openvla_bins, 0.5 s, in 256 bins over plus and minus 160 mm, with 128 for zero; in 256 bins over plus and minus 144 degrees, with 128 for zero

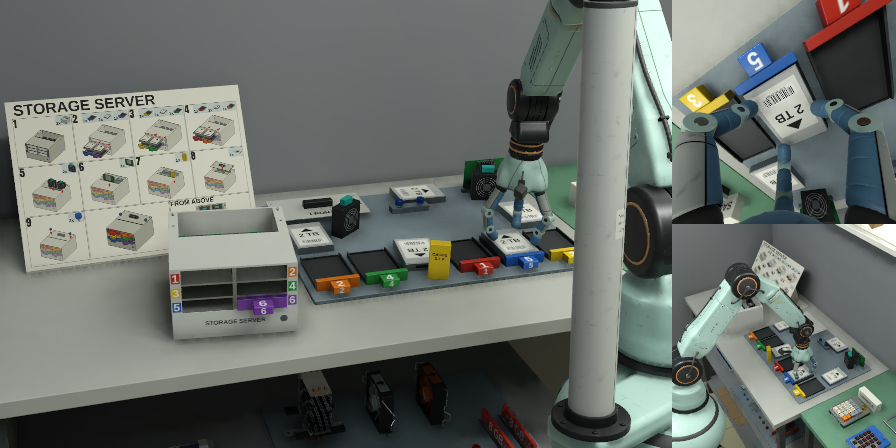R 331 12 1674, -3 90 43, -73 -31 61, 68, tips 0 -41 147, 37 21 147, -36 21 147. Base. Camera 763, 2 -90 -43

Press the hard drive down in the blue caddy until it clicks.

128 139 133 128 129 128 118 128 126 128 131 130 129 124 130 129 128 128 128
